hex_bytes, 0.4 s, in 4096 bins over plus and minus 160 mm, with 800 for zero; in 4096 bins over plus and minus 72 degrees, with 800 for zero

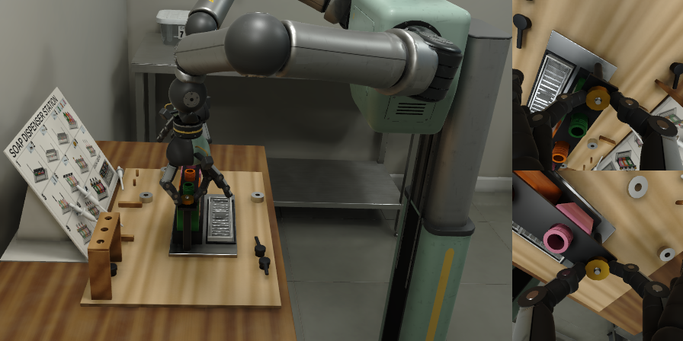R -129 609 1375, 0 100 0, -76 0 65, 23, tips 0 -22 144, 23 97 134, 0 19 146, -23 94 136. L -113 609 1126, 1 100 0, -88 1 -48, 24, tips 0 23 145, 23 -87 140, 0 -19 146, -23 -90 140. Base. Camera 764, 3 43 90, 100 -6 0

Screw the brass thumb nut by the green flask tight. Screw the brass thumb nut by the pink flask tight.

7FC803808801800DA2EF280081A8078007B38368007E18058007DE81A7F48027FC7F57F9DA6EFA8007B97E28008588358008547E180081D814800800800
